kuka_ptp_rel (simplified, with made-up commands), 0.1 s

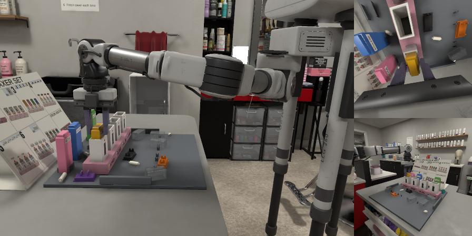R joints -55 98 85 86 82 96 60, 794 109 132, 0 0 -100, -100 5 0, 36. Torso joints 580. Base. Camera 589 871 379, -3 -96 -26, -100 3 2

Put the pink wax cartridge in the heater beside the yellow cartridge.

PTP_REL {A1 0.11, A2 0.75, A3 -0.62, A4 -0.43, A5 -0.67, A6 0.71, A7 0.15}
